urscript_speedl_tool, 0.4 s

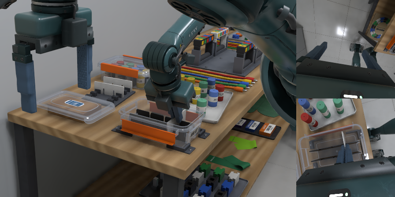R 89 407 924, 26 86 44, 87 -1 -50, 2. L -127 213 563, 0 100 0, 50 0 86, 110. Base. Camera 1213, 1 36 93, 100 -4 0

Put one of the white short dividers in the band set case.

speedl(in_tool([-0.009, 0.000, 0.015, 0.00, 0.00, 0.00]), a=5) # right
rq_move(255) # right
speedl(in_tool([0.000, 0.000, 0.000, 0.00, 0.00, 0.00]), a=5) # left
rq_move(0) # left
set_base([0.000, 0.000, 0.000])
